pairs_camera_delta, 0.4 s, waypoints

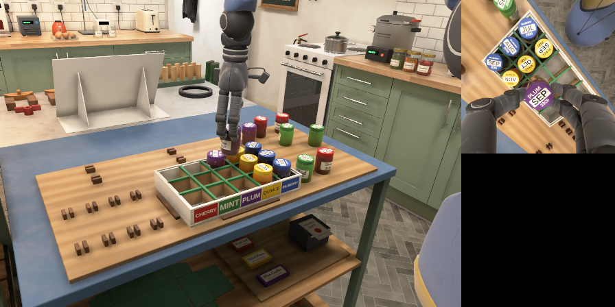R 2 -65 919, -5 90 44, -20 42 -88, 40, tips 0 -32 176, 15 31 178, -15 30 178. Base. Camera 525, 5 -90 -43

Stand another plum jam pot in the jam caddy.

position x=-3 y=+42 z=+12 rotation rx=-0.5 ry=-0.1 rz=+0.0 grip=-15 thumb thumb_x=+0 thumb_y=+20 thumb_z=-7 index index_x=+0 index_y=-18 index_z=-5 middle middle_x=+0 middle_y=-16 middle_z=-5 | base forward=+0 left=+0 turn_left=+0.0
